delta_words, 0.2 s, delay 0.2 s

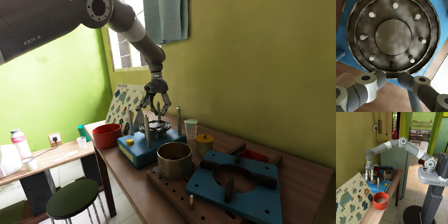R -62 223 770, -1 100 -1, -87 0 50, 16, tips 0 -20 176, 30 124 158, 0 18 178, -30 125 157. Base. Camera 400, -2 28 96, 100 7 0

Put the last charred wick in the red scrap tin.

R down 15 tipaway 0 open 1t500500501i500501500m500500500r500501500 B500500500
